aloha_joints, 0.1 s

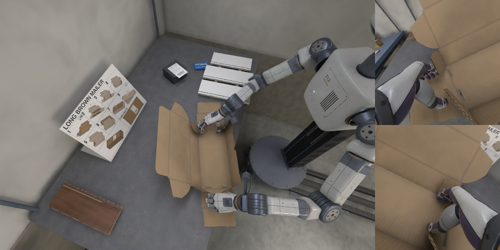R joints 38 13 -44 94 15 -76 54, 611 -14 19, 4 26 -97, 100 -6 3, 73, tips 16 4 125, 21 91 125, 4 94 124, -13 95 121, -28 94 107. L joints 29 36 -9 88 49 -74 9, 623 335 42, -1 -26 -97, -100 4 0, 69, tips 15 -4 124, 22 -88 126, 4 -89 125, -12 -90 122, -28 -92 108. Torso joints 651. Base. Camera 778 491 982, -4 -50 -86, -100 9 0
[0.507, 0.635, -0.151, 1.534, 0.860, -1.287, 0.165, 0.72, 0.015, -0.004, 0.124, 0.022, -0.088, 0.126, 0.004, -0.089, 0.125, -0.012, -0.090, 0.122, -0.028, -0.092, 0.108, 0.659, 0.228, -0.761, 1.636, 0.264, -1.334, 0.948, 0.76, 0.016, 0.004, 0.125, 0.021, 0.091, 0.125, 0.004, 0.094, 0.124, -0.013, 0.095, 0.121, -0.028, 0.094, 0.107, 0.651, 0.000, 0.000, 0.000]

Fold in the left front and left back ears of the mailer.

[0.488, 0.614, -0.172, 1.605, 0.825, -1.310, 0.231, 0.78, 0.015, -0.001, 0.124, 0.023, -0.091, 0.126, 0.004, -0.092, 0.125, -0.012, -0.093, 0.122, -0.028, -0.094, 0.107, 0.654, 0.222, -0.762, 1.608, 0.289, -1.328, 0.939, 0.77, 0.015, 0.002, 0.124, 0.021, 0.092, 0.125, 0.004, 0.091, 0.125, -0.013, 0.093, 0.121, -0.028, 0.094, 0.107, 0.650, 0.000, 0.000, 0.000]
